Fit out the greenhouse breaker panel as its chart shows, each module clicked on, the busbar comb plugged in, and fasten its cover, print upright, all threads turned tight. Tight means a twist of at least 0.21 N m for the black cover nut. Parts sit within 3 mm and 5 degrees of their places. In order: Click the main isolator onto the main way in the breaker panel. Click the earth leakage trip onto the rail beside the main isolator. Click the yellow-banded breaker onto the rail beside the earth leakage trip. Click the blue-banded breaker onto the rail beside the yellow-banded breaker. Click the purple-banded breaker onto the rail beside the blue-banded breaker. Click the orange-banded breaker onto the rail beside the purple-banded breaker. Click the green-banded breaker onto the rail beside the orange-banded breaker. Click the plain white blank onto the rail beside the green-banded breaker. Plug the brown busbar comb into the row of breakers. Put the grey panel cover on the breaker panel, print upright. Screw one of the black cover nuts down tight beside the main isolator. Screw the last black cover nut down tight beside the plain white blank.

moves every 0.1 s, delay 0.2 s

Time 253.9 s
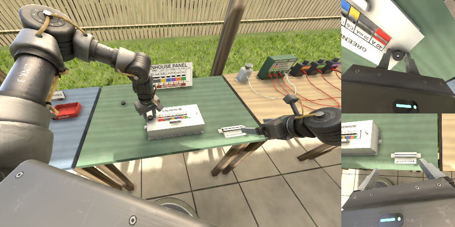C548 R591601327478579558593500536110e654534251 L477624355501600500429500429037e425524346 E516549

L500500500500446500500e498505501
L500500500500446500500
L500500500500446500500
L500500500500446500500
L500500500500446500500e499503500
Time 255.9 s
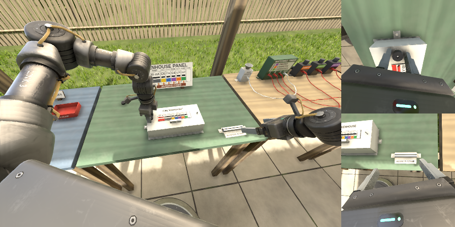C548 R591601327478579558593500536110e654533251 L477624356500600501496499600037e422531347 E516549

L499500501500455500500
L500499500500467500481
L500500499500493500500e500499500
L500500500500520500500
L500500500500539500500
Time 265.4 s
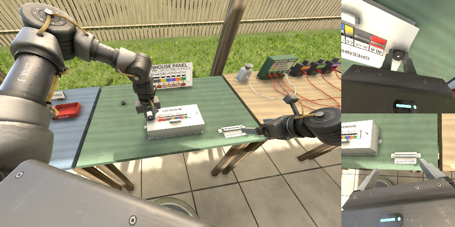C548 R591601327478579558593500536110e654534251 L477625356500600500404500471026e426522346 E516549

L500501500500472500500
L500501500500458500500
L499500500500450500500
L500499500500446500500
L500500500500446500500
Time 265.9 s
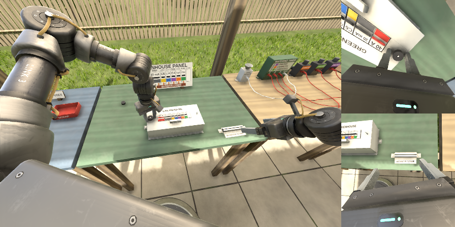C548 R591601327478579558593500536110e654534251 L477625355500600500427500432037e425525346 E516549

L500500500500446500500e497506501
L500500500500446500500
L500500500500446500500
L500500500500446500500e497504500
L500500500500446500500
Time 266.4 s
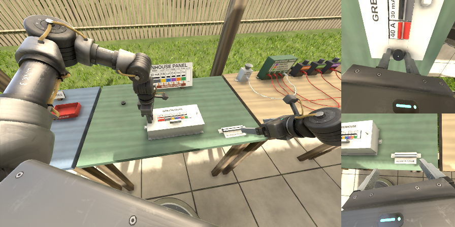C548 R591601327478579558593500536110e654534251 L477625356500600500517500401037e423529347 E516549

L500499500500446500500
L500500499500446500500
L500500500500446500500
L499501500500446500500e499505501
L500500500500446500500e500499500
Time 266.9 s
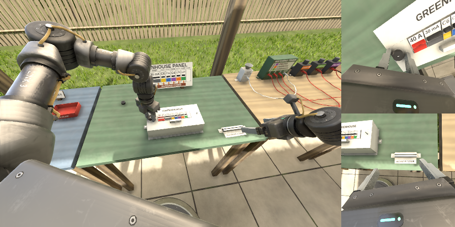C548 R591601327478579558593500536110e654533251 L477625355500600500592500460037e422532347 E516549

L500500500500445500500e503495500
L500500499500445500500
L501499500500446500500e499500500
L500500500500446500500
L500500500500446500500e500499500
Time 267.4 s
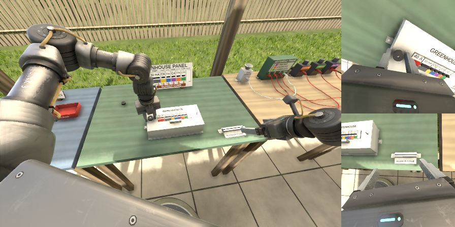C548 R591602327478579558593500536110e654534251 L477626356500600500583499555037e422533347 E516549

L500500500500445500500e501495500
L500500500500446500500
L500499500500446500500
L500500500500446499500e498503500
L499500500500448499500e501494499
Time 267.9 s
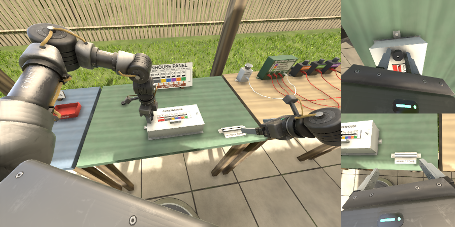C548 R591602327478579558593500536110e654534251 L477625356500600501499499600037e422533347 E516549

L499500499500455500500
L500500499499467500480
L501500500499493500500e501498500
L500500500500519500500
L500499500501539500500
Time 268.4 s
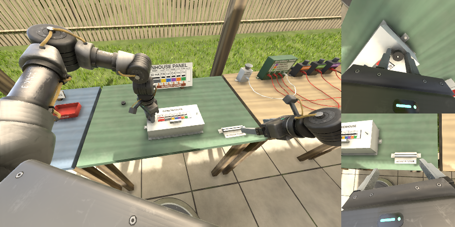C548 R591602327478579558593500536110e654534251 L477625356500600500431500572037e422532347 E516549

L499500500500549500500
L499500500500553500500e503493499
L499500500501554500500
L499500500501554500500
L499500500501554500500e503492499
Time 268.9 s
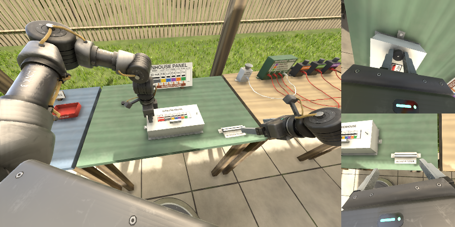C548 R591601327478579558593500536110e654534251 L477625356500600500501500600027e423528347 E516549

L499500500501554500500
L499500500501554500500
L499500500501554500500
L500500500501554500500e504492499
L500500500501554500500
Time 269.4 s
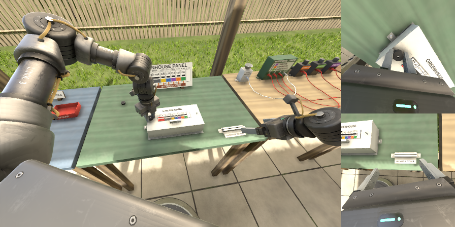C548 R591601327478579558593500536110e654534251 L477625355500600500584500554027e424525346 E516549

L500500500501554500500
L500500500501554500500
L500500500500554500500e498501500
L500500500500554500500
L500500500500554500500
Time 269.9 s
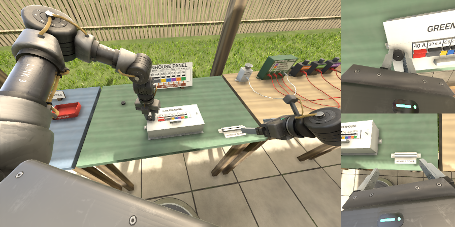C548 R591601327478579558593500536110e654534251 L477625355500600500591500459027e426523346 E516549

L500500500500554500500e499499500
L500500500500554500500
L500500500500554500500
L500500500500554500500
L500500500500554500500e496505501
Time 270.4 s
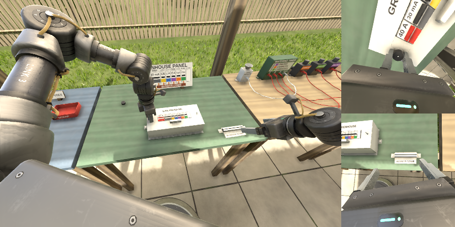C548 R591601327478579558593500536110e654534251 L477625355500600500516500401027e426522346 E516549

L500500500500554500500
L500500500500554500500
L500500500500552500500
L500500500500545500500
L500500500500536500500
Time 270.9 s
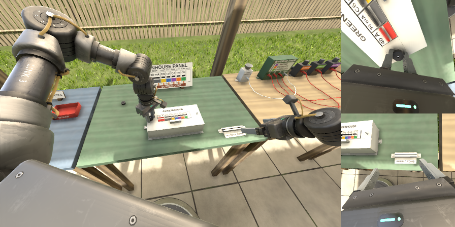C548 R591602327478579558593500536110e655534251 L477626356500600500426500433027e426523346 E516549

L500500500500520500500
hold
hold
hold
L500500500500487500510
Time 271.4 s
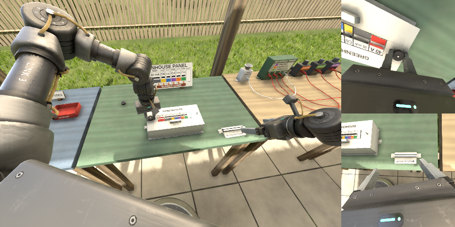C548 R591602327478579558593500536110e654534251 L477626356500600500405500469027e427522346 E516549

L500500500500472500500
L500500500500459500500
L500500500500451500500e497506501
L499500500500446500500
L500500500500446500500
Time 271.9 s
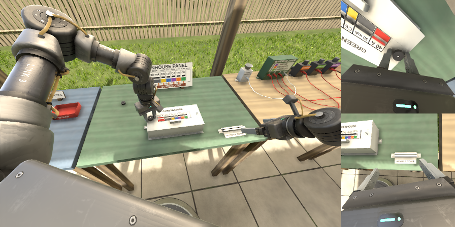C548 R591602327478579558593500536110e654534251 L477626356500600500428500431037e426524346 E516549

L500500500500446500500e497504500
L500500500500446500500
L500500499500446500500
L500500499500445500500
L500500500500446500500
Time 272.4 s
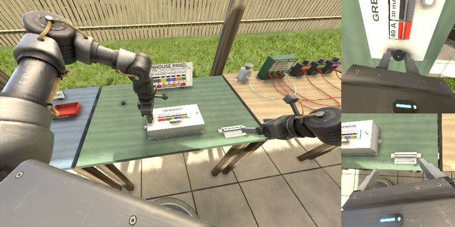C548 R591601327478579558593500536110e654533251 L477625356500600500518500402037e424527346 E516549

L500500500500446500500e497504501
L500500500500446500500
L500500500500446500500
L500500500500446500500
L500500500500446500500e498503500
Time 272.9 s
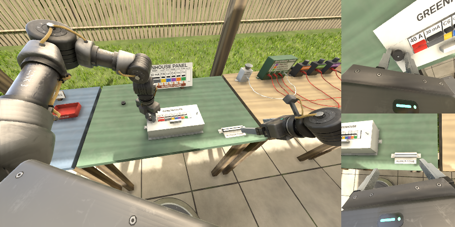C548 R591602327478579558593500536110e654534251 L477626356500600500592500462037e422531347 E516549

L500500500500446500500
L500499500500447500500e499502500
L500500500500446500500e501496500
L500500500500445500500
L500500499500446500500
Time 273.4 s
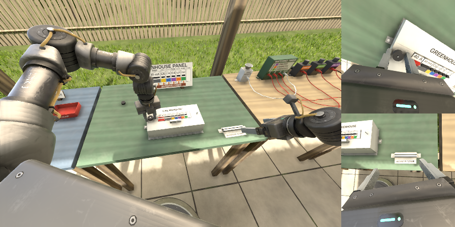C548 R591601327478579558593500536110e654533251 L477625356500600500583499556037e422532347 E516549

L500500499500446500500e498503500
L499500500500445500500e502494499
L500499500500446500500
L501499500500446500500e500499500
L500501500500447499500
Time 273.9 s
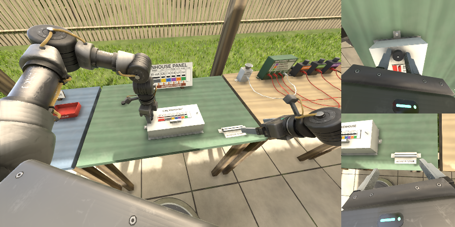C548 R591601327478579558593500536110e655533251 L477625356500600501498499600037e422531347 E516549

L500500500500455499500
L499500500499467500481
L499500500500494500500
L500500499500521500500
L500500499500541500500e503494500
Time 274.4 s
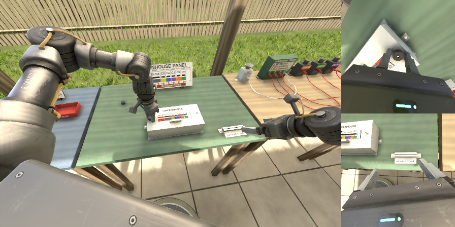C548 R591601327478579558593500536110e655533251 L477625356500600500430500571037e421533347 E516549

L500500500500552500500
L500500500500557500500
L500500500500558500500e504492499
L500500500501557500500
L500500500501557500500
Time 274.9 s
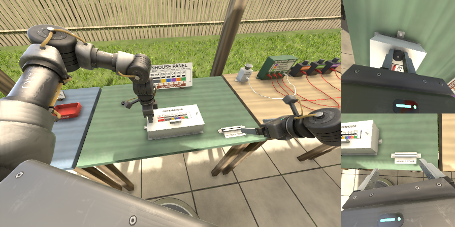C548 R591602327478579558593500536110e655534251 L477626356501600500505500600025e422531347 E516549

L500500500501558500500e504491499
L500500500501557500500
L500500500501557500500
L500500500500557500500
L500500500500557500500
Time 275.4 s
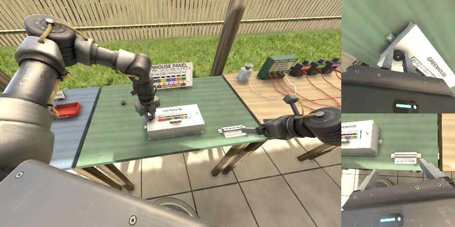C548 R591601327478579558593500536110e654534251 L477625356500600500589500545025e424527346 E516549

L500500500501557500500e504491499
L500500500501557500500
L500500500500557500500
L500500500500557500500e499501500
L500500500500557500500
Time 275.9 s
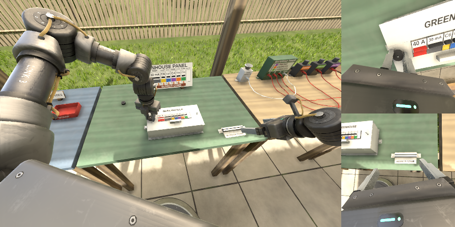C548 R591602327478579558593500536110e654534251 L477626356500600500584500446025e426523346 E516549

L500500500500558500500
L500500500500557500500
L500500500501549500500e497503500
L500500500501538500500
L500500500500525500500
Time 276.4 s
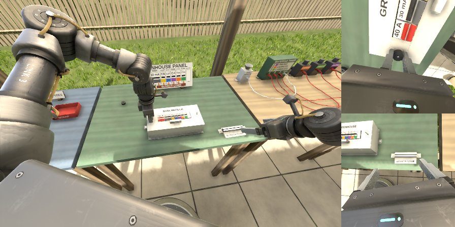C548 R591601327478579558593500536110e654534251 L477626356500600500497500400025e426523346 E516549

L500500500500515500500
L500500500500510500500
L500500500500509500500
L500500500500510500500
L500500500500512500500
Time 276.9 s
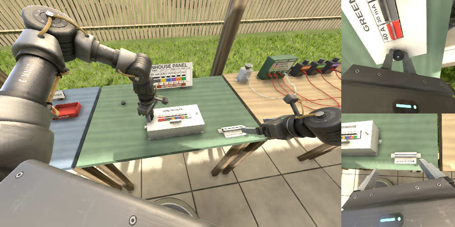C548 R591601327478579558593500536110e654533251 L477625356500600500462500408025e426523346 E516549

L500500500500525500500
L500500500500539500500
L500500500500546500500
L500500500500546500500
L500500500500540500500
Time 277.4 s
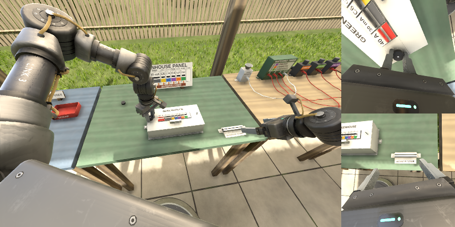C548 R591601327478579558593500536110e654533251 L477625356500600500424500435025e427522346 E516549

L500500500500500500500
hold
hold
hold
hold
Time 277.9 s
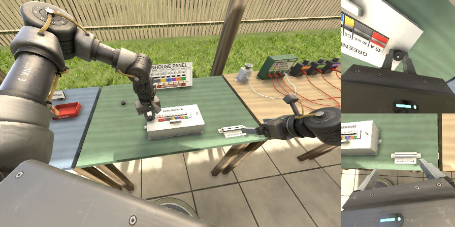C548 R591601327478579558593500536110e655533251 L477625355500600500410500456025e427522346 E516549

L500500500500498500515
hold
hold
hold
hold
L499491500
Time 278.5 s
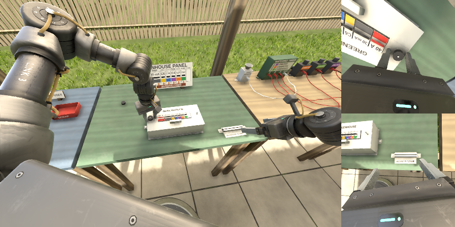C548 R591601327478579558593500536110e654533251 L477625356500600500411500455040e427522346 E516549

L499476499500500500510
L496463494
L491456486e484468485
L485458479e479468482
L482464475
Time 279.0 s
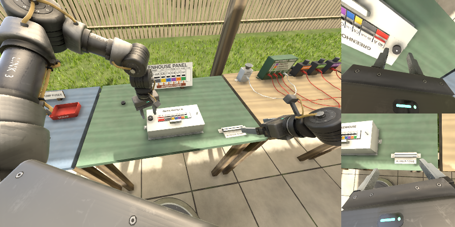C548 R591601327478579558593500536110e654534251 L475612353500600500411500455050e422512341 E516549

L482473476
L484480479
L489488486
L495495493
hold
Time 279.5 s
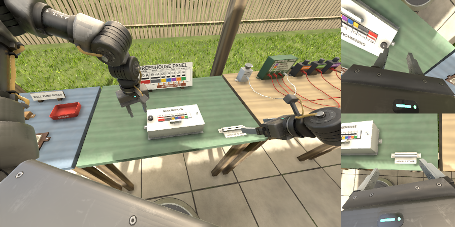C548 R591601327478579558593500536110e655534251 L467598342500600501411501455050e411503334 E516549

hold
hold
L500500500
L498501502500498500500
L492505512500489500500
L484510523500479500500
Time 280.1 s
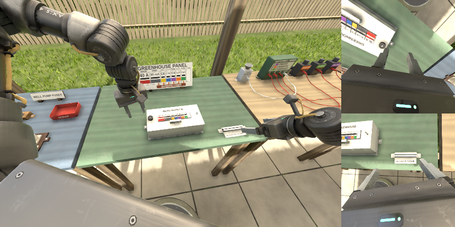C548 R591601327478579558593500536110e654533251 L467598342500600500411500454050e411503334 E516549

L475516534500471500500
L470519541500467500500
L468521544500466500500e482528504
L468521545501468500500
L467522545501472500500
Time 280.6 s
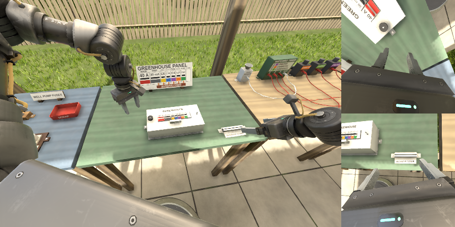C548 R591601327478579558593500536110e655533251 L456605357500600499440499420050e403513335 E516549

L468522545501478500500
L468523546501484500500
L469523545501489501500e506525510
L470522543
L472521540
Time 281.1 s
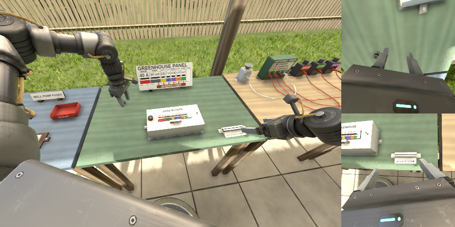C548 R591601327478579558593500536110e655533251 L439617381500600500478500402050e402525339 E516549

L476520535501500500500
L481517529
L486515521
L491512515
L495507507
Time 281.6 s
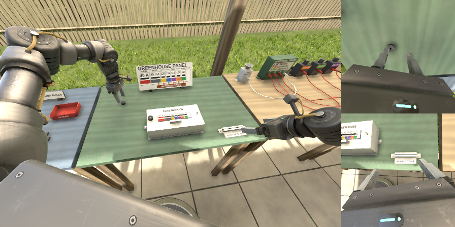C548 R591601327478579558593500536110e654533251 L426627399500600499482499402050e411535344 E516549

L499502503
hold
hold
hold
L500500500
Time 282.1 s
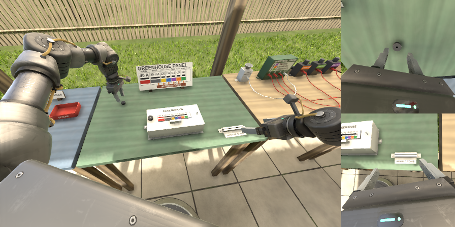C548 R591601327478579558593500536110e654533251 L424630402500600500481500402050e413537345 E516549

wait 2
L501512502500501500490
L502525503500502500500
L502529502
L501525501
L500515500
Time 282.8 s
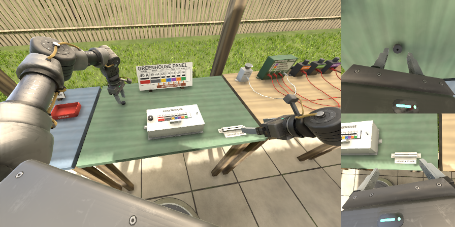C548 R591601327478579558593500536110e654533251 L425637403500600500480500402040e415543346 E516549

hold
hold
L500500500500500500477
L500500500
hold
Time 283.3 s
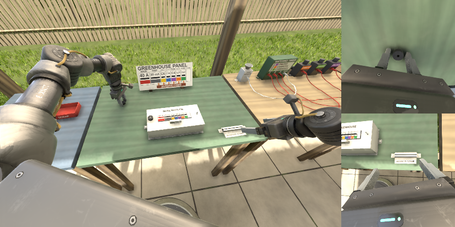C548 R591601327478579558593500536110e654533251 L425642403500600500480500402040e416546347 E516549

hold
hold
hold
hold
hold
L505491499500495500500
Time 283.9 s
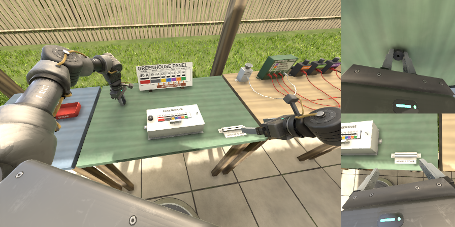C548 R591601327478579558593500536110e654533251 L425642403500600500480500402025e416545347 E516549

L512482497500487500500
L523480493500475500500
L533483489500463500500
L541485488500455500500
L545486487500451500500
L546488486499449500500
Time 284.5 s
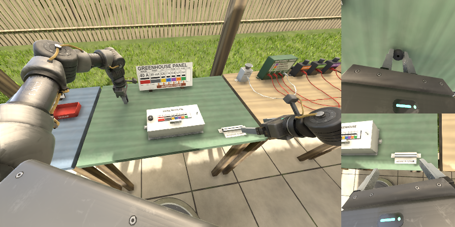C548 R591601327478579558593500536110e654533251 L436634400500600500523500403025e415541346 E516549

L546488486499448500500e515493504
L545488486500449500500e520488504
L546488486500449500500e524486504
L546489486500448499500e527488504
L546490486500448499500e527489503
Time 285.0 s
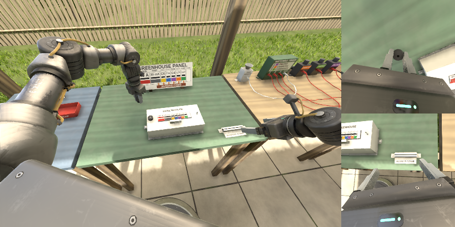C548 R591601327478579558593500536110e654533251 L460627392500600500591500460025e425538348 E516549

L545489487500448500500e528489502
L545490486499448500500e533491502
L546490486499448500500e533489500
L546491487500449500500e533493499
L546491486500449500500e535495498
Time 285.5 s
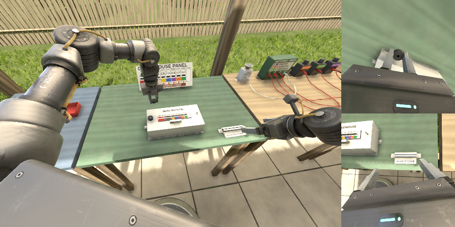C548 R591601327478579558593500536110e655534251 L484622385500600500586500551025e441532349 E516549

L545492486500449500500e537493496
L545492487500448500500e538495495
L546492487500448500500e539496493
L546494486500448499500e540495491
L545495487500449500500e540499489
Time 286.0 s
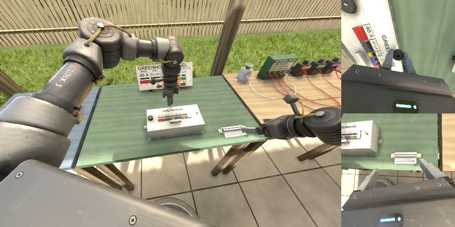C548 R591601327478579558593500536110e654533251 L509618377500600500509500600025e461529347 E516549

L544496487500450500500e541501487
L542498487500452500500e540501485
L538499489500457499500e537506486
L531502491500464499500e531511488
L523507493500473500500e524513490
